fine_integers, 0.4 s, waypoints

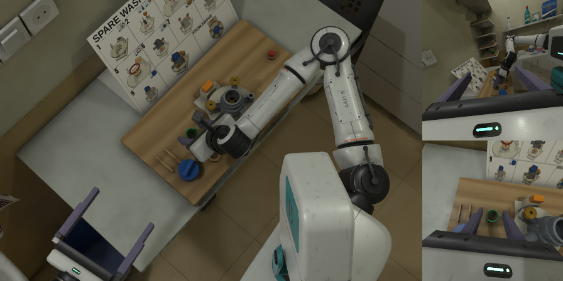R 487 -193 77, 59 -9 -80, -15 -99 0, 56. L 432 108 328, 7 -100 -7, -99 -6 -9, 128. Camera 90 216 1493, 22 -28 -93, -81 -58 -2
48682,-19313,7749,29311,-2281,9665,5632,43188,10754,32842,12669,-13004,12912,12800

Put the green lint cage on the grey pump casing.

48678,-19297,7794,29315,-2277,9665,133,43189,10754,32843,12646,-13017,12893,12800
